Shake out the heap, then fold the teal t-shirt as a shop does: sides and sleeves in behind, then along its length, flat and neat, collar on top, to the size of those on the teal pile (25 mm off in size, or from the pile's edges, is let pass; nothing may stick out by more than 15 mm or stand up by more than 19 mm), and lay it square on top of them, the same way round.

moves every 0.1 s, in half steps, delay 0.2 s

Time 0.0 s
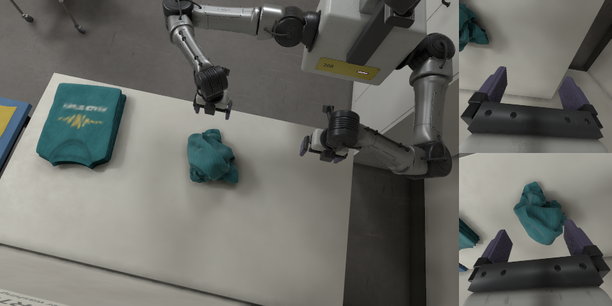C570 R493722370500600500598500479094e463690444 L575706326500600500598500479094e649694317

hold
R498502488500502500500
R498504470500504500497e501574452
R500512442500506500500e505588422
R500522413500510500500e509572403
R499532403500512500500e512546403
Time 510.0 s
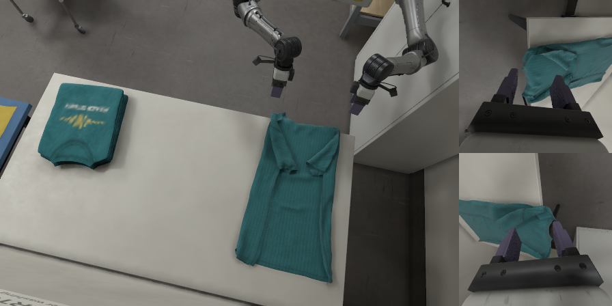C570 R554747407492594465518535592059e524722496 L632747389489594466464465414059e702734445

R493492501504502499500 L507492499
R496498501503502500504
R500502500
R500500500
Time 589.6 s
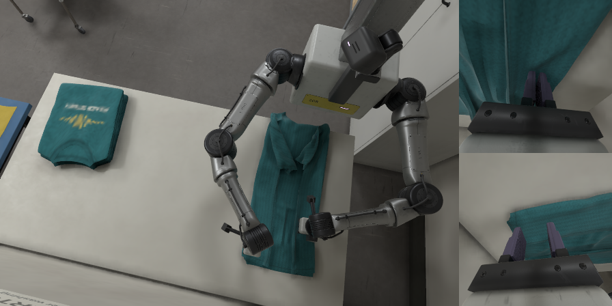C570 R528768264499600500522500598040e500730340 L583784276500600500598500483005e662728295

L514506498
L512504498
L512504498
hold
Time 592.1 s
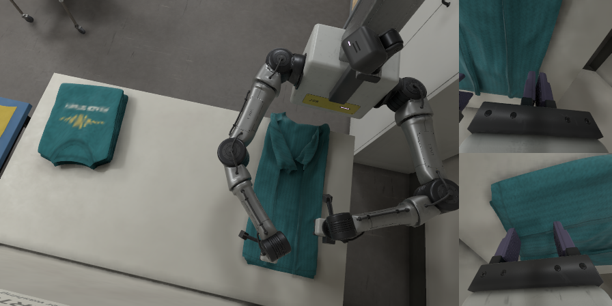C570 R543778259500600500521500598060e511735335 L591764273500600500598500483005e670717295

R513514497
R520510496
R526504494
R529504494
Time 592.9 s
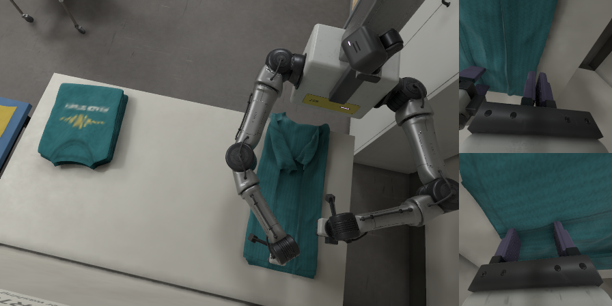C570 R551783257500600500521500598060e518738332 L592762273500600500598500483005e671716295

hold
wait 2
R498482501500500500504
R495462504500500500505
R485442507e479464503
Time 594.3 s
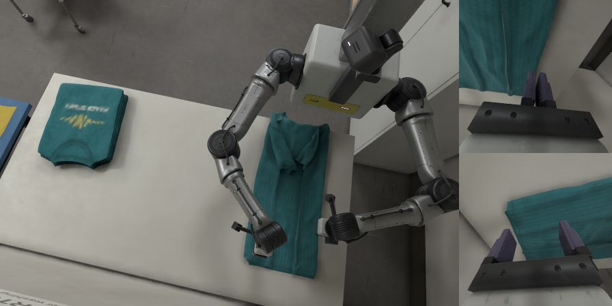C570 R533761265496600498521503598078e501727340 L592762273500600500598500483005e671716295

R410486543498500507500e440488553
R414490544498498510500e445490555
R414492544498498510504e447492558
R414494547498500510500
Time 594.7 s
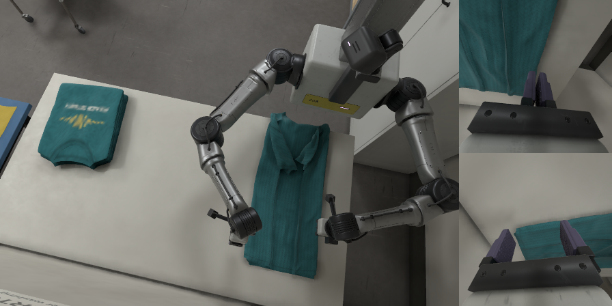C570 R512757274491600497521505598081e487725351 L592762273500600500598500483005e671716295

R415494551498500510500
R416492553496498511500
R416494553496498511503
R416496553498498510500
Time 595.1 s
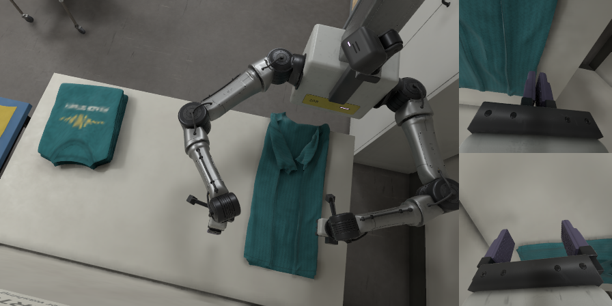C570 R494755284484598494519509598085e476724363 L592762273500600500598500483005e671716295

R416496556499500511500
R417496557498500513500
R417496557496498511504e469488574
R417498557498498510500e476490570
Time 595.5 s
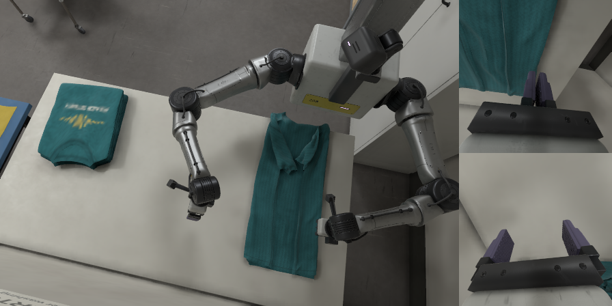C570 R476754296476597492517512598088e468724378 L592762273500600500598500483005e671716295

R417498557498500510500
R420498558498500513500
R420498558499500511500
R421500562503500513500
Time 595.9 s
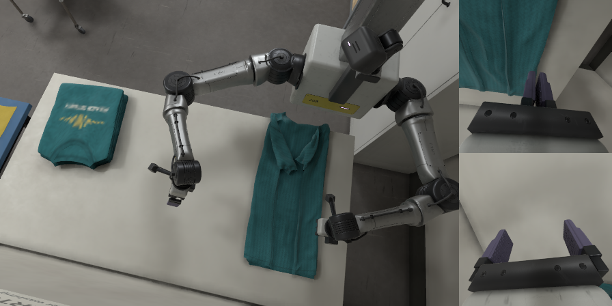C570 R458753308468594490515516598092e462723393 L592762273500600500598500483005e671716295

R421500565505500515500
R422500566506500516500
R424500568506500516500
R425500569507500515500
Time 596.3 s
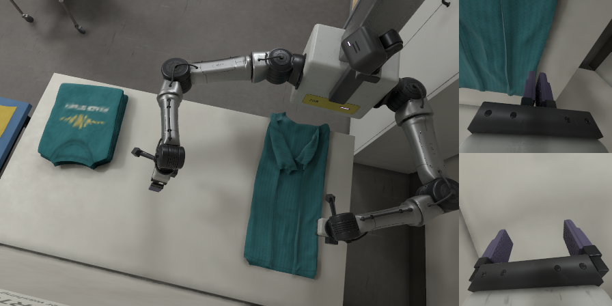C570 R441753321459591490513516598092e460723407 L592762273500600500598500483005e671716295

R426500571507500515500
R428500569506500516500
R426500571506500516500
R425500569506500516500
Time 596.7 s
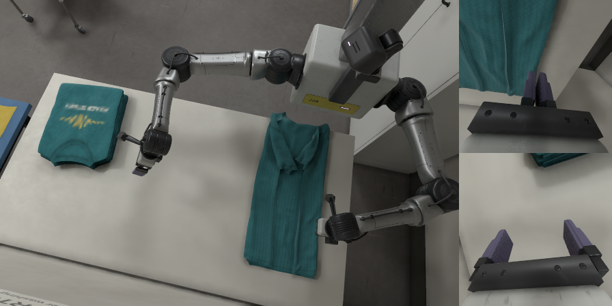C570 R425753336450586495511513599092e459723419 L592762273500600500598500483005e671716295

R424500568507500515500
R425500564507500515500
R424500562505500515500
R420500558506498516500
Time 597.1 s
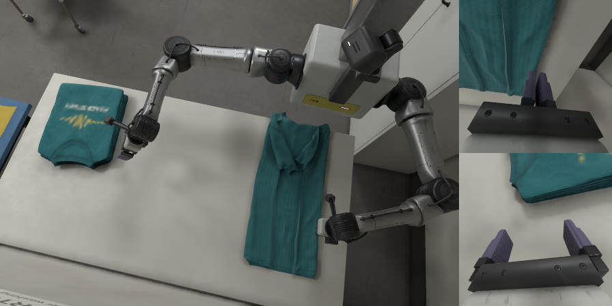C570 R409753351440580499510509599092e460722430 L592762273500600500598500483005e671716295

R418502554507500515500
R418502549506500513500
R417504544505500512500
R416508543503502510500
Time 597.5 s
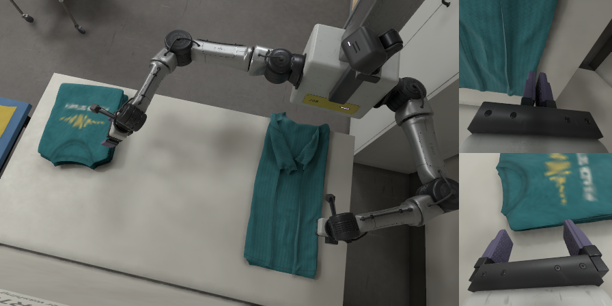C570 R392754364432573502509506599092e461722435 L592762273500600500598500483005e671716295

R413512540504502507500
R412518538504502507500
R412520536504502507500
R418518530504502507500
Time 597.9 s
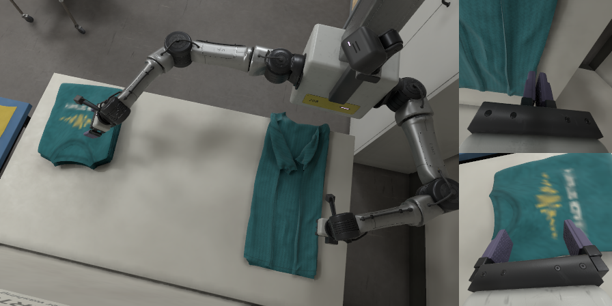C570 R374755373427568505509503600092e460722433 L592762273500600500598500483005e671716295

R430516523502500506500e496508443
R452514515502500506500e495506451
R470506508e499502464
R486504502
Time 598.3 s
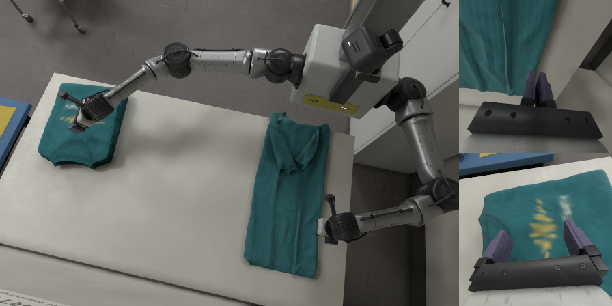C570 R356759380424565507510501599092e459725422 L592762273500600500598500483005e671716295

hold
hold
hold
R501506502
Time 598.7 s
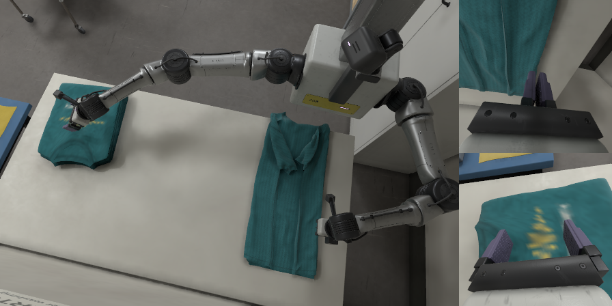C570 R352760381423563508510500599092e459725417 L592762273500600500598500483005e671716295

R500512503
R501520504
R501526504500500497500
R501528504
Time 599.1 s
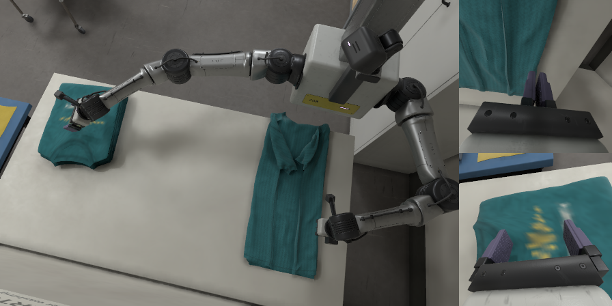C570 R352762382423563508510500599092e459726417 L592762273500600500598500483005e671716295

R500526500
R500522500
R500518500
R500518500
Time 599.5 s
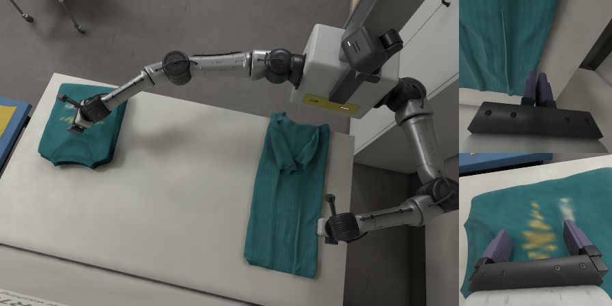C570 R352767382424564508510500599092e459727417 L592762273500600500598500483005e671716295

R500516500499500498500
hold
R504512499
R504512499
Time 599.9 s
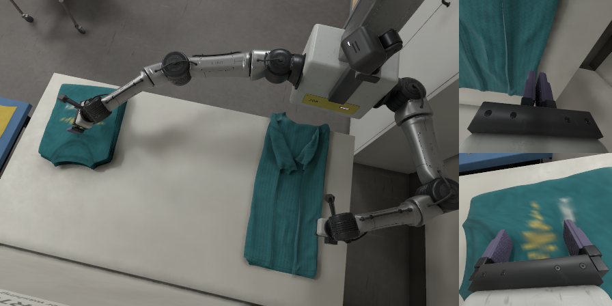C570 R352768382424564508511500599092e459728417 L592762273500600500598500483005e671716295

hold
hold
hold
R512516498
R516512497
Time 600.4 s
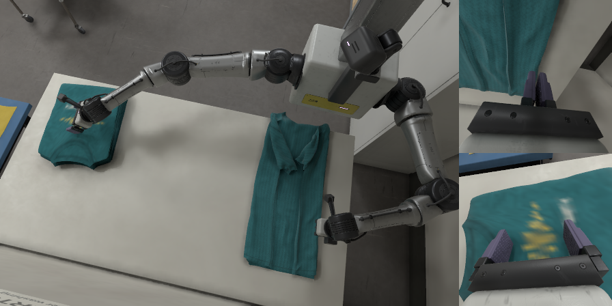C570 R351768382424564508511500599092e459728417 L591762273500600500598501483005e671716295

R524512498
R533514498500500497500
R537516497499500496500
R539516496
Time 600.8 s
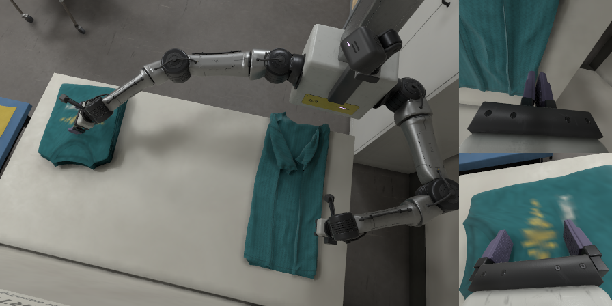C570 R354768382423564508511500599092e459727420 L591762273499600500598501483005e671716295

R537514497499500496500
R537514497499500493500
R537516497
R537514494499500496500
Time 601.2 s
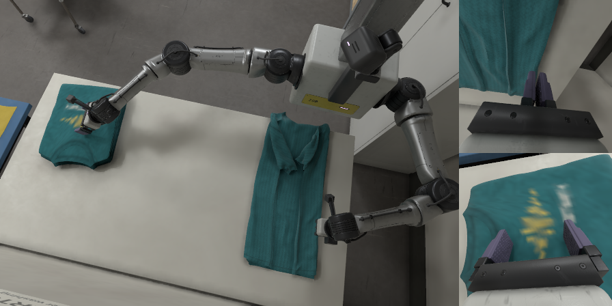C570 R361768381424565508511500599092e460725428 L592762273500600500598501483005e671716295

R537512494499500496500
R536512496
R536512499499500493500
R537512497
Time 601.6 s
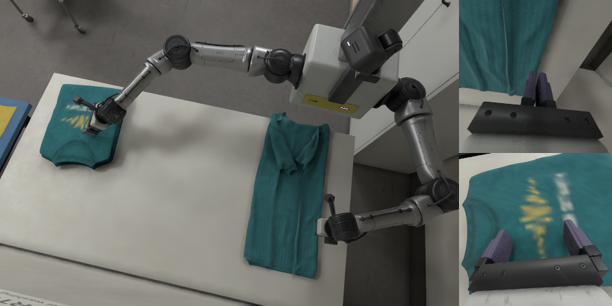C570 R367768381426567508511500599092e460724433 L592762273500600500598500483005e671716295

R533510498
R529512497499500496500
R521512497
R514510498
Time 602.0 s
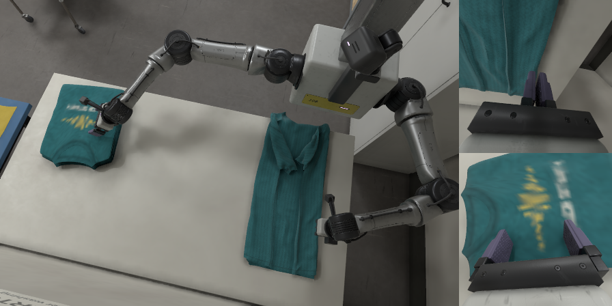C570 R373769380427568508511500599092e461723437 L592762273500600500598500483005e671716295

hold
hold
hold
R500498500
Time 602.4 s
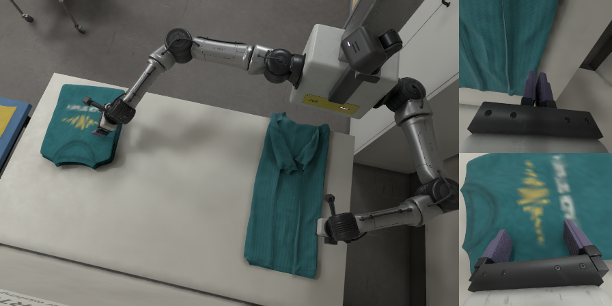C570 R376769380428569508511500599092e461722438 L592762273500600500598500483005e671716295

R493486501500500500500
R477480504501500504500
R460480505501500507500
R443484504499500508500
R436490505499500508500
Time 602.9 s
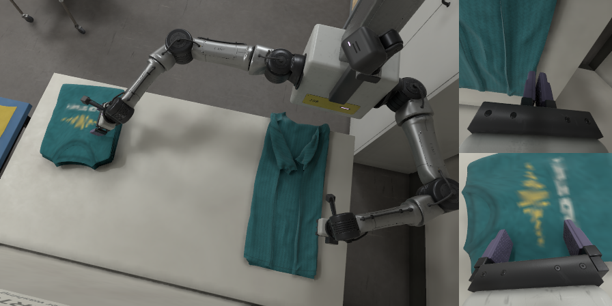C570 R375767380428569508511500599092e461723437 L593762273500600500598500483005e671716295

R433496507501500507500
R433498507501500507500
R439502505
R449506504501500504500
